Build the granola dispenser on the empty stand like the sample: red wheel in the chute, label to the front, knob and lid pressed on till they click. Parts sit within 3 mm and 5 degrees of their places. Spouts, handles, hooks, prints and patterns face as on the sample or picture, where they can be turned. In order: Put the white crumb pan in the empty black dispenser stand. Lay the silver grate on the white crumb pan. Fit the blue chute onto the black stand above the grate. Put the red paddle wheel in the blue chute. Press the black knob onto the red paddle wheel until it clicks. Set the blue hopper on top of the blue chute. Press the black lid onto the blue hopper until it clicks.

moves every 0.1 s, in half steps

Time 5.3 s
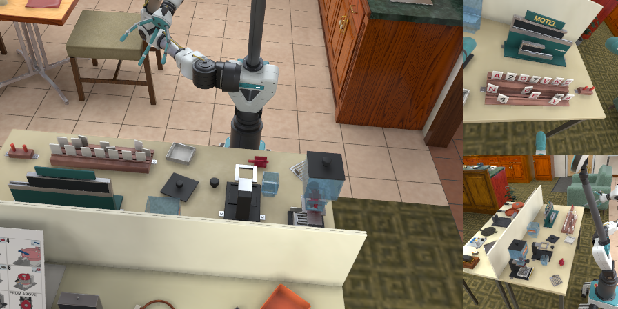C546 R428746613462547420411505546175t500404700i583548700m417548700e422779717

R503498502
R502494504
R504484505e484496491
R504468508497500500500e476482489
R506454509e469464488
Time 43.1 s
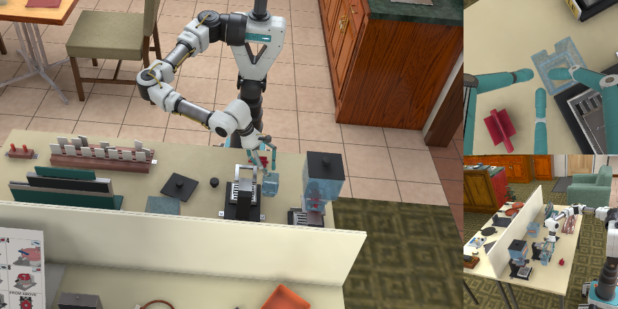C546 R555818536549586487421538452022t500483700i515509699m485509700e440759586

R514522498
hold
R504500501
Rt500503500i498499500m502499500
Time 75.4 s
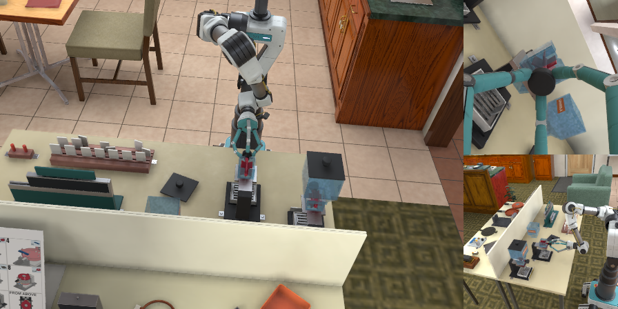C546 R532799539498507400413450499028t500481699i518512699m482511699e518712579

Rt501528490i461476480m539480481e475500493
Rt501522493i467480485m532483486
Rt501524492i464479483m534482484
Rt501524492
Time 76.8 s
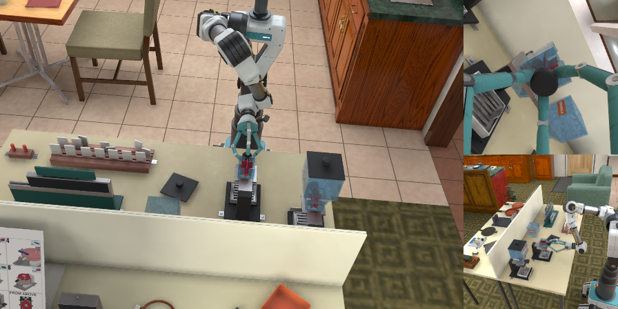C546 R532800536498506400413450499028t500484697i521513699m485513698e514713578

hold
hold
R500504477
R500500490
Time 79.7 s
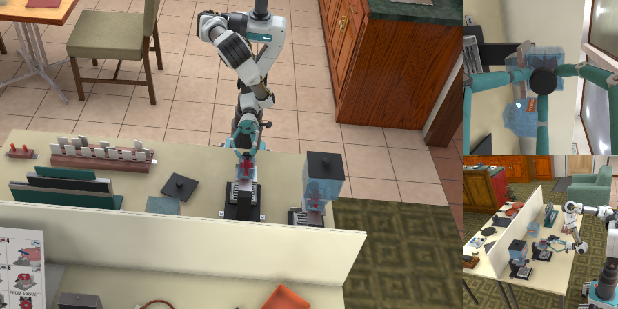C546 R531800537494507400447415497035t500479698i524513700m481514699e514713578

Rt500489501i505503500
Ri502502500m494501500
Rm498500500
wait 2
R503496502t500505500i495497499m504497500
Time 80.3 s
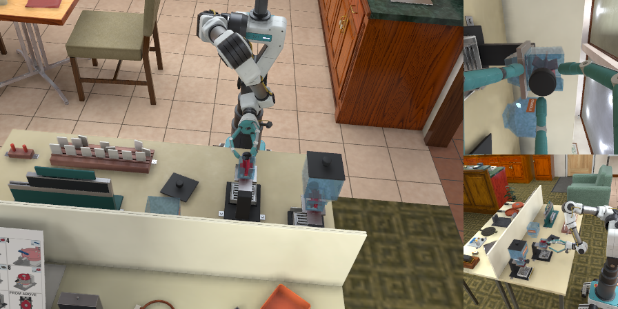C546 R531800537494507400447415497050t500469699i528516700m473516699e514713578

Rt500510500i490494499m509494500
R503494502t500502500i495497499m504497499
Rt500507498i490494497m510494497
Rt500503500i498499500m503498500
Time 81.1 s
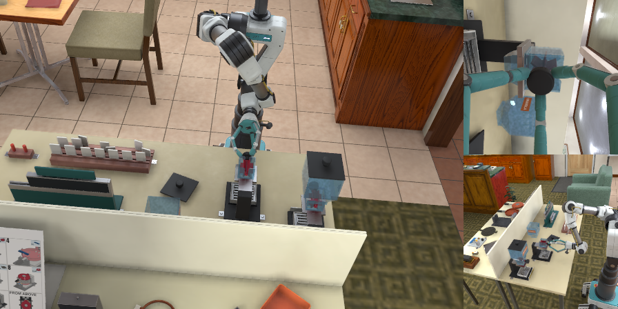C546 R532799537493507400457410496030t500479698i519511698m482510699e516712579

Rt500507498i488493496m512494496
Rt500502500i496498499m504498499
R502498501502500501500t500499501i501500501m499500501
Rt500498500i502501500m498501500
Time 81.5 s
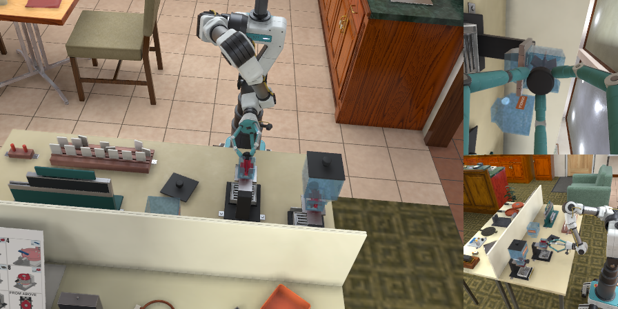C546 R532799537493507400461408496033t500477699i520511699m480511699e517712579

Rt500498500i502501500m498501500
Rt500497500i502501500m498501500
Rt500494500i505503500m494503500
Rt500494500i506503500m494504500
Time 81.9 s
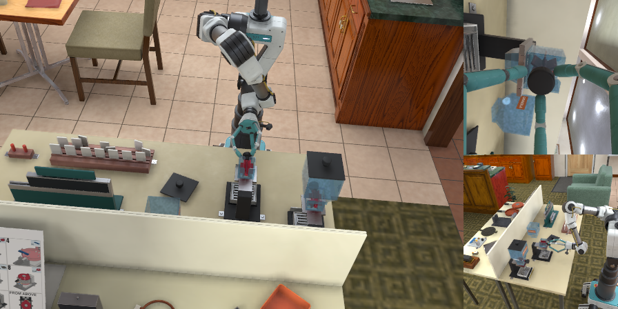C546 R531799537493508401461408496042t500472698i524513699m476513699e517711579

Rt500495501i505503500m495503500
hold
hold
Rm499501500
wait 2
R502488527502502497500
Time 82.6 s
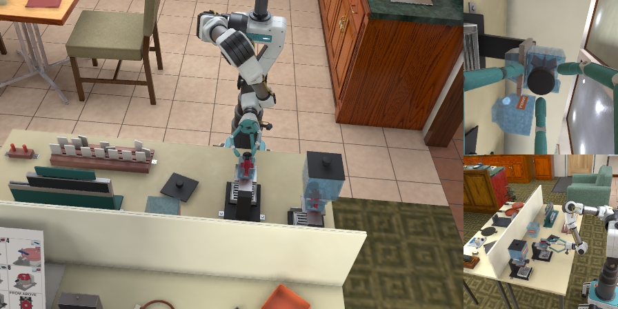C546 R531799537493508401461408496051t500468699i528515699m472516699e517711579

R501476548504504491500
R493454552512508481500
R485436536516512472500t500496500i503502500m497502500e414430507
R478420516521514466500t500491500i508505500m493504500e385398522
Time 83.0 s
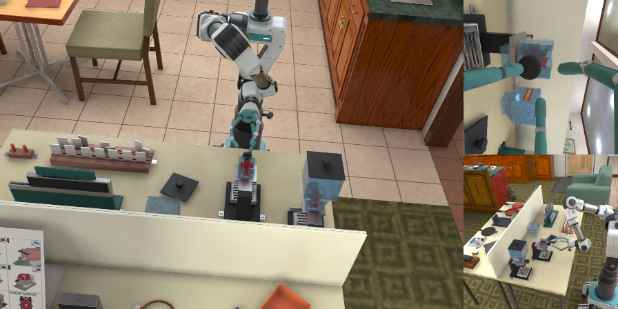C546 R530792544489516402450414492055t500466699i529516699m471517699e511706580

R475416506524516463500t500486500i512507500m488507500e383380544
R474418501523516460500t500484500i514509500m486508500e378382558
R476420499523516460500t500483500i515509500m485509500
R473430492520516457500t500483500i515509500m485509500
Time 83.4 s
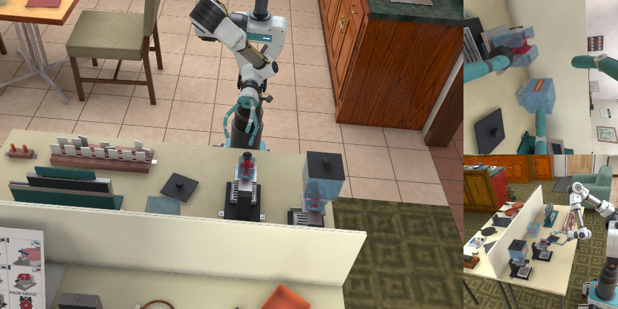C546 R525780544486532406431429486096t500445699i547527699m453527699e490687588

R471440485517518458500t500483500i515509500m485509500
R469454478514520458500t500484500i515509500m485509500
R468462473512522459500t500486500i514508500m486508500e371510530
R466474469509524459500t500491500e380526522
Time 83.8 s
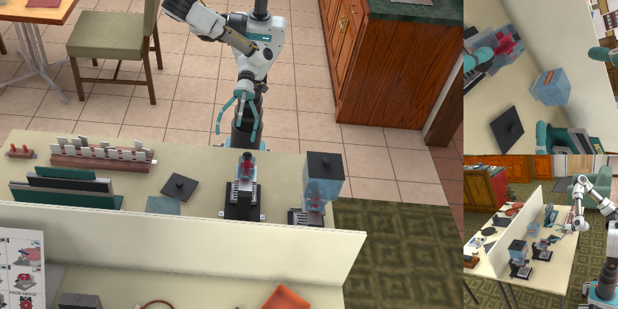C546 R519773541484543411414449490139t500424700i566538699m434538700e467682595

R462482464506524459500i504502500m496502500
R460490460503526460500
R460494457503526460500
R461500455500526460500
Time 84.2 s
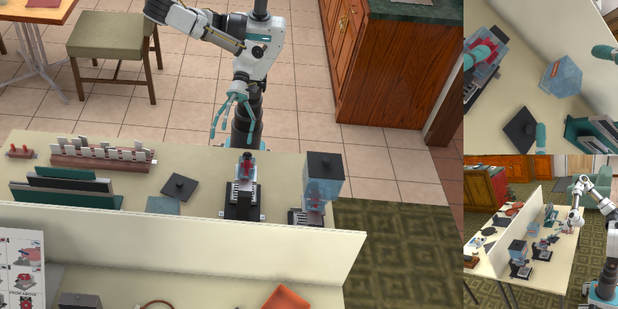C546 R512772534482550415404471503143t500422700i568539699m432539700e451687598

R460506454500528460500
R461512452499528462500
R459514451499528462500
R459518448498528460500e450544507
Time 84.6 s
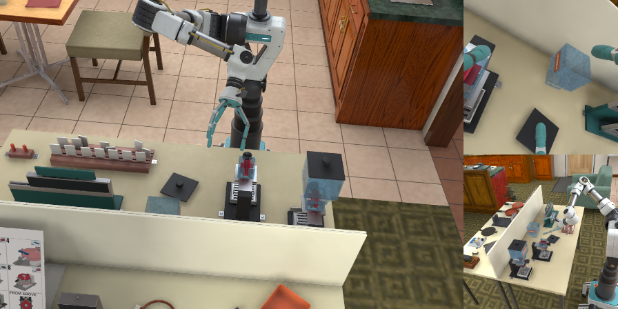C546 R505775526481554418402494519143t500422700i568539699m432539700e441695599

R457520447498528460500
R457522447498530460500
R457524447499530462500
R459522446498530460500
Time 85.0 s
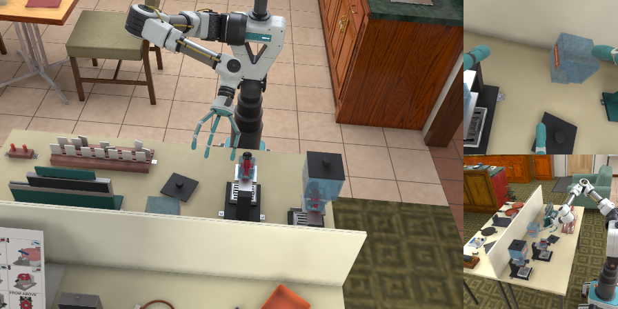C546 R497779517480558421408516536143t500422700i568539699m432539700e434702600

R457520447496528462500
R457520447498528460500
R455518448499528462500
R453518446499528462500e467538513
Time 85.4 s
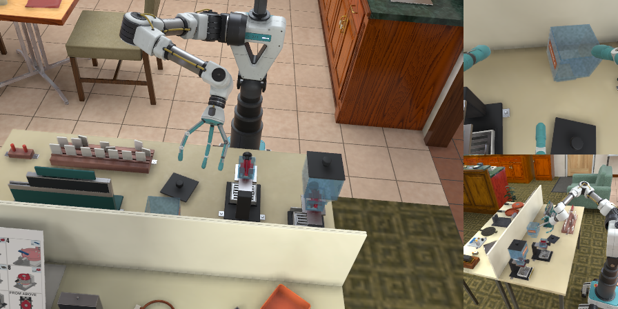C546 R489783508480562424421536550143t500422700i568539699m432539700e428710601

R453518446498528460500
R455516448498528460500
R453516449499526459500
R451514449499526459500
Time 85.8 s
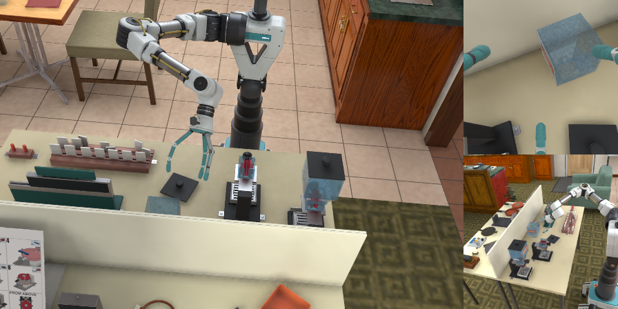C546 R481787499484566427441552561143t500422700i568539699m432539700e424716602

R449512448499526459500
R448508450499526459500
R446508449500526460500
R445504450499524459500
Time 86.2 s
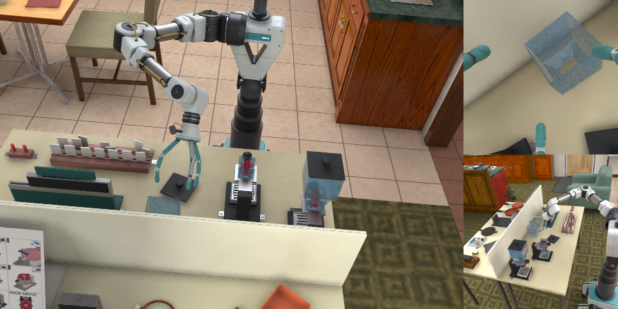C546 R473789491488569429462563568143t500422700i568539699m432539700e420723605

R445506450500524457500e484528511
R443504449500524457500e484530511
R445506450500524460500
R454510452500520467500
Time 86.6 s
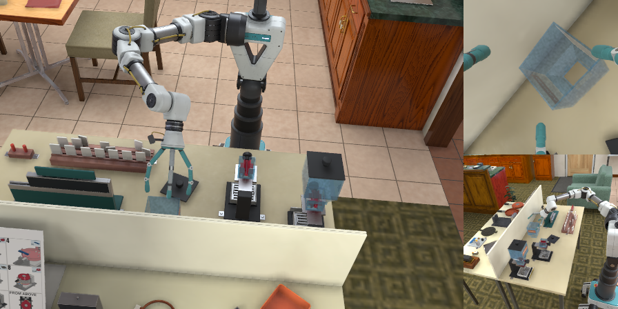C546 R463791481496572431491569572143t500422700i568539699m432539700e417727606

R464516458499514474500
R480512470498508483500
hold
hold
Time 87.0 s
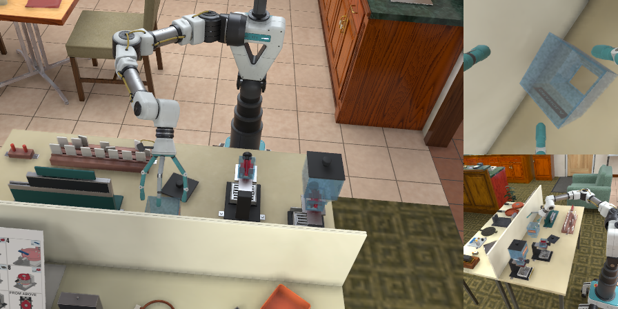C546 R459793476500572431501569572143t500422700i568539699m432539700e418731605

hold
hold
hold
R503516487500502503500
R503534472
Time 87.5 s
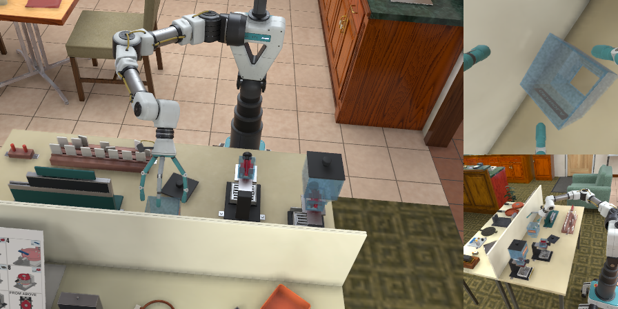C546 R459794475499572430501570572143t500422700i568539699m432539700e418732605

R504546462
R504540462t500502500i497498500m502499500
R502526474t500508500i492495500m507496500
R502514484t500512500i489494500m510494500
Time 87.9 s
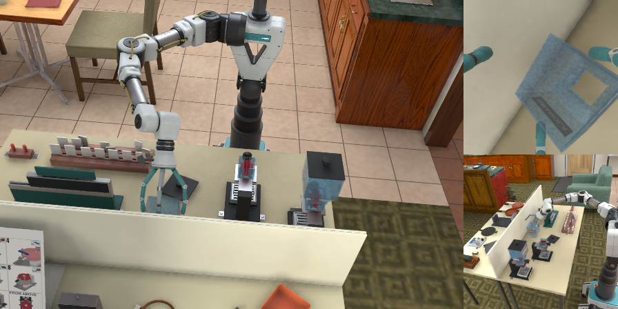C546 R459801470498572431501569572136t500425700i564537699m435538699e422735600

Rt500512500i490494500m510494500
Rt500501500i496498501m503498501
Rt500503501i489494502m510495502
Rt500511501i479489501m520490501
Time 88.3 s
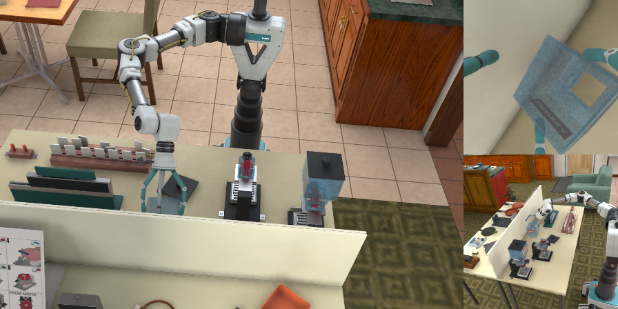C546 R459802469498572431501569572120t500435700i559531700m441532700e423736599

Rt500516500i474487500m525487500
Rt500512500
Rt500492499i496504499m505503499
Rm506504499
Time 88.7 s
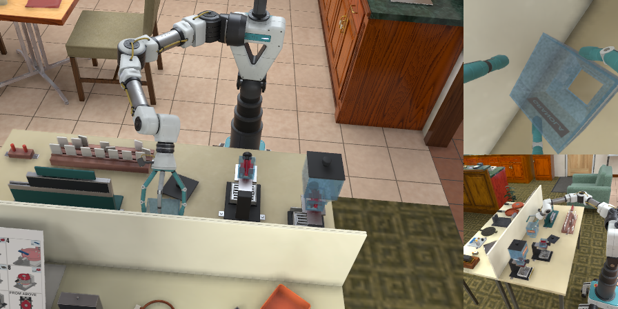C546 R459802468498572431501569572113t500443700i559529700m440530700e423736599

Ri495506499m507505499
Ri493503500m509502500
Ri491502500m510501500
hold
R503490502i490501500m511500500
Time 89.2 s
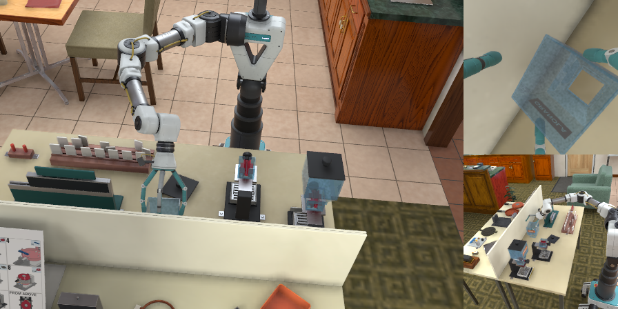C546 R459802469498572431501569572119t500437699i559532699m441533699e423736599

R508472506500498500500i489501500m513499500
R519454515500490500500i488500500
R535442527500480500500i487498501m514497501
R552438540502470501500i486496501m515496501
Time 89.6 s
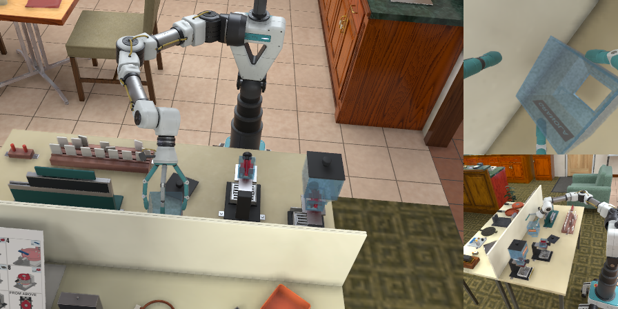C546 R463795471503572431496569572120t500437699i559536698m442535699e421734600

R565436550502460501500i485495501m516495501
R574430554503454500500i484494501
R579424558503450500500i483494501m517494500e481494521
R579420558503450500500i482493501m517494500e487490517
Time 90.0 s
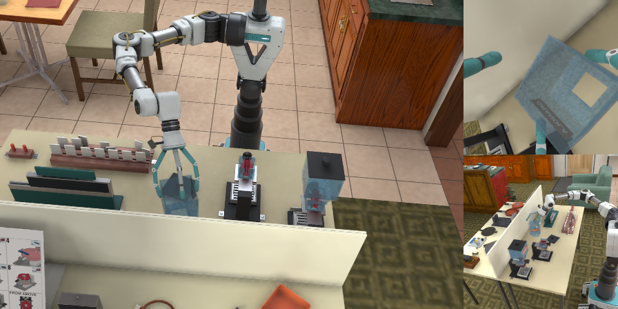C546 R476784480520573435478568570119t500437699i559534699m442534699e418732605

R580416556500450500500i481493501m518493500
R579410555500450500500i480493501m519493500
R579408555500450500500i479494501m520493500
R579408555500450500500i479494501m521494501
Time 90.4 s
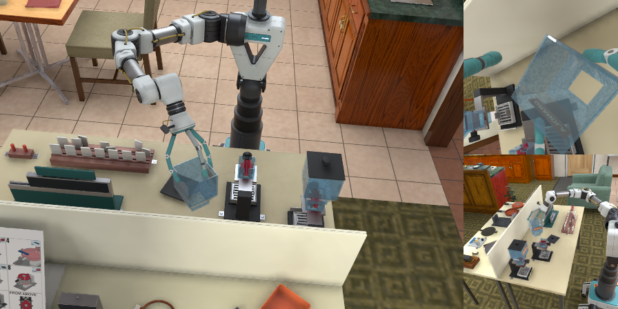C546 R490770489537573443459568560118t500437699i558532699m441532699e417730606

R580406554499450502500i478494500m522494500
R580406554499450502500i477494500m523494500
R580408554499448502500m524494500
R583416553500448500500i476494500m525494500
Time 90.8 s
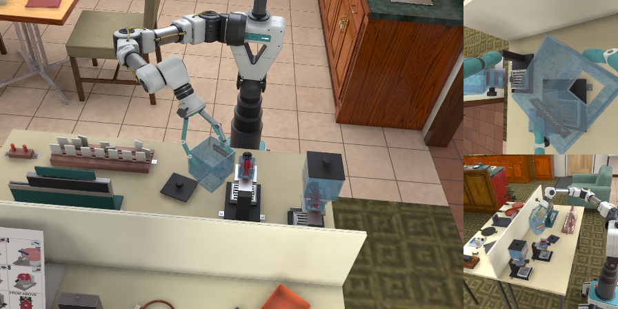C546 R504755499552573456442568545118t500437699i558532700m441532699e420728603

R581426555500450500500i475494500m526494500
R585438557500450500500i474493500m527494500
R586450559500450500500
R589468558500452500500i473493499m528494500e537494468
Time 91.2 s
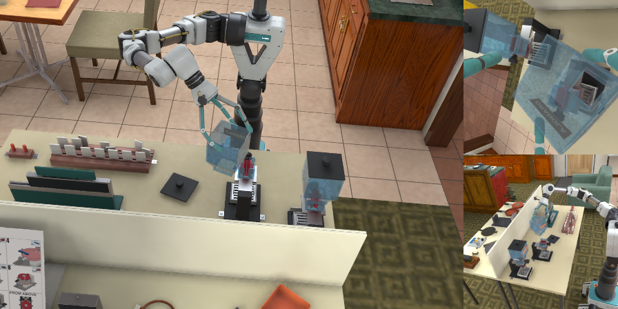C546 R518746509562573473432568527117t500437699i558532700m442531699e425726598

R587488557501454498500i472493499m529494499
R581500552501460498500i471493499
R569508545503464500500i470493499m530494499
R554510534503472500500i469493499m531494499
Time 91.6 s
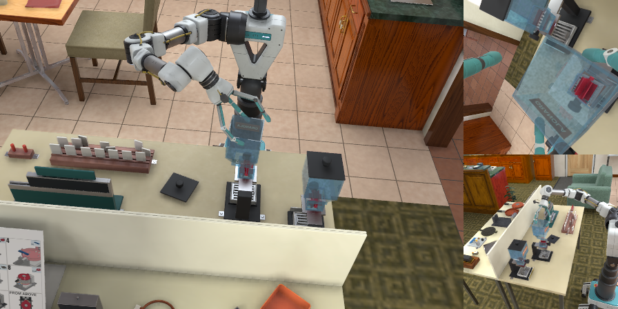C546 R530746517567573487428568512117t500437699i558532699m442532699e431726593

R539512528500480500500i469493498m532494499
R525510519500488500500i468493498
R513506513i467493498m533494499
Ri467493498m534494499
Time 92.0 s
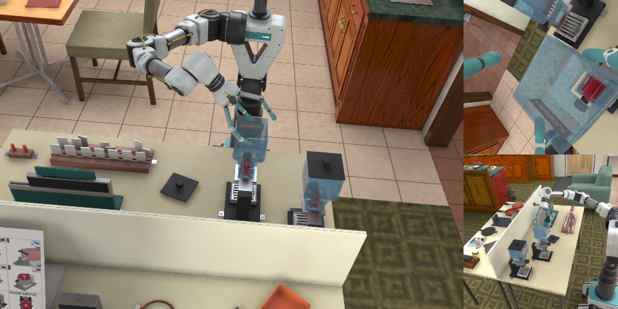C546 R535748521568573493427568506117t500437699i558532699m442532699e434728590

Ri466493498m535494498
Ri465493498
Rm536493498
Ri464493497m537493498
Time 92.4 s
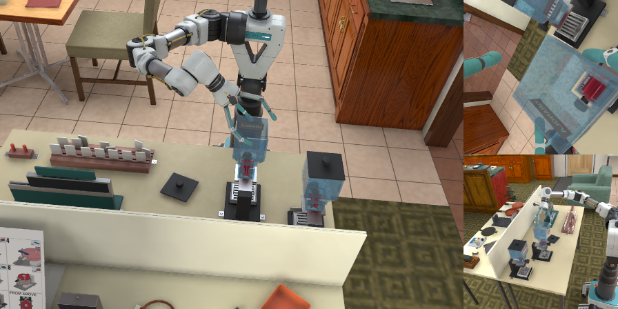C546 R535748521568573494427568506117t500437699i558532699m442532699e434728590

R503500502i463493497m538493498
R502510504500498500500i462493497
R502524504498498499500m539493497
R500530503i461493497m540493497
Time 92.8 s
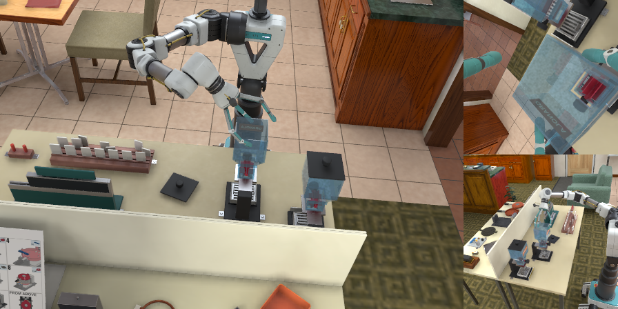C546 R536751522568573494427569505117t500437699i558532699m442532699e434729590

R500530503m541493497
R500524503i460493497
R502520504m542493497
R503512502i459493496m543492496
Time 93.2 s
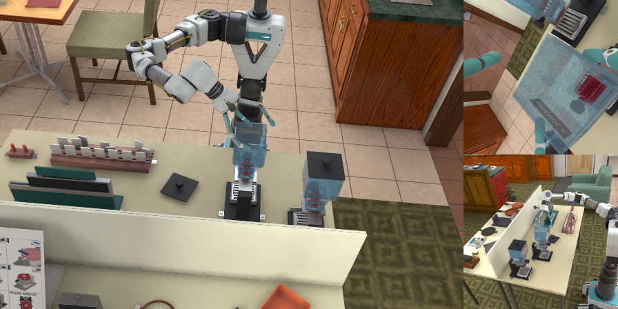C546 R535755522569572494428569505117t500437699i558532699m442532699e432732591

hold
Ri458493496m544492496
hold
Ri457493496m545493496
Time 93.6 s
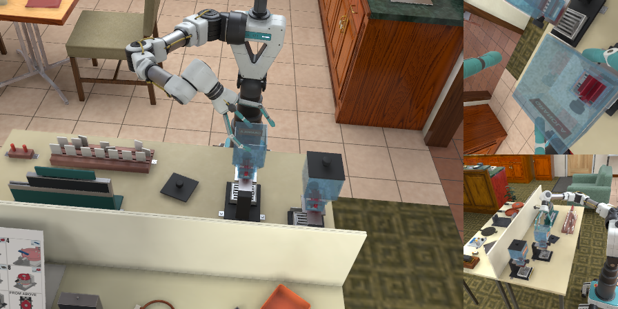C546 R535755522568573494428569505117t500437699i558532699m442532699e432732591

hold
Ri456494496
R504498501t500493500i461497498m540497498
R509494502t500487500i467501500m535500500
R512492501t500484500i473505503m529504503
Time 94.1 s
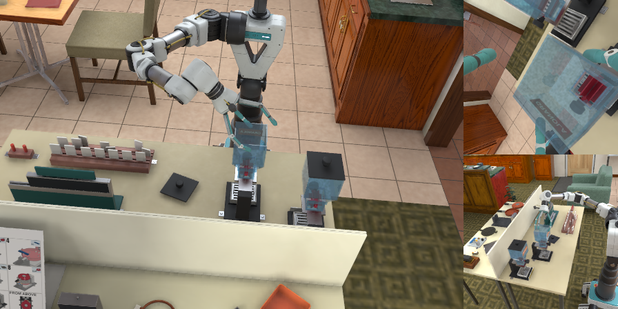C546 R536755521568573494427569505123t500430700i558533699m442533699e433732591

Rt500487500i477506503m525506504
Rt500493500i479505503m522505503
R504502501i481503502m519503502
Ri484503502m516503502
Ri486502501m514503501
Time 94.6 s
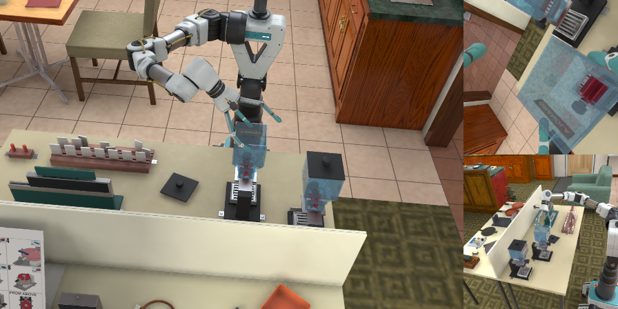C546 R536753521568573494427569505137t500417700i559540702m442540703e433731590

Ri489502501m511503501
Ri491502500m509503500
Ri493503500m506503500
Ri496503500m504503499
Ri498503500m502503499
Ri500503499m500503499
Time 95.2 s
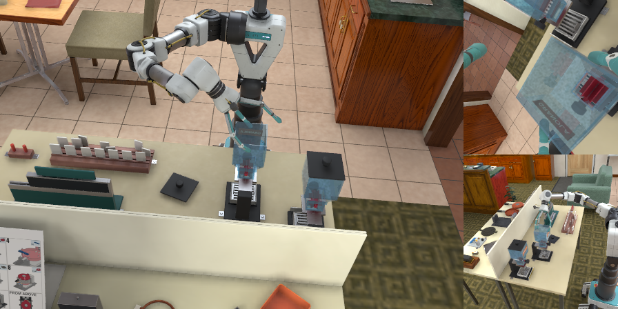C546 R536754521568573494427569505139t500417700i560541702m440541702e433731590

Ri502503499m498503499
Ri504503499m496503499
Ri507500499m495502499
Ri509498499m492498499
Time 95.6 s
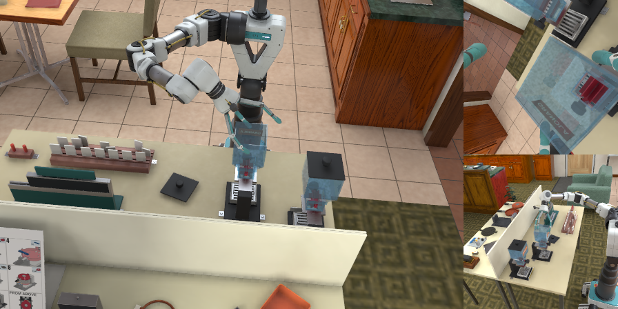C546 R536755521568573494427569505146t500417700i564544701m436544701e433732590

R500492503i507497499m493497499
R486468505m495498499
R468440506
R434428510502506501500
